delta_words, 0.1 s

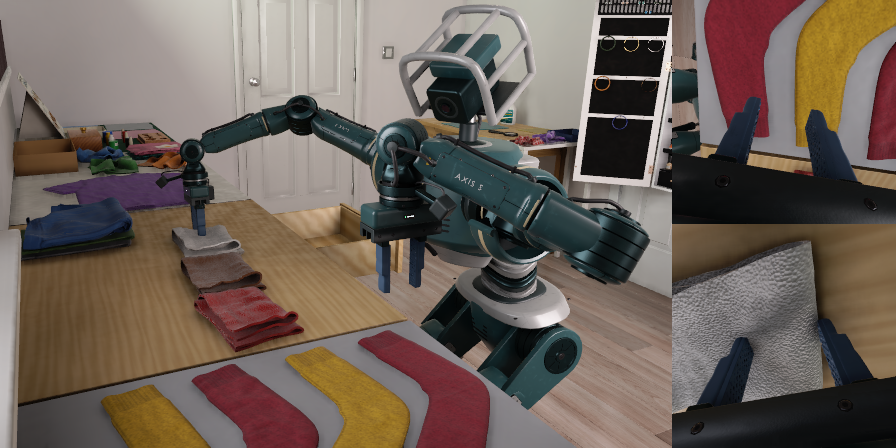R -360 507 1548, 5 99 -9, -40 10 91, 58. L 99 357 847, 2 100 -1, -92 1 -39, 41. Base. Camera 1337, 0 30 95, 100 -1 0

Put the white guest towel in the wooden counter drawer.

R left 6 up 1 away 2 ccw 1 open 2 L right 0 B500500500
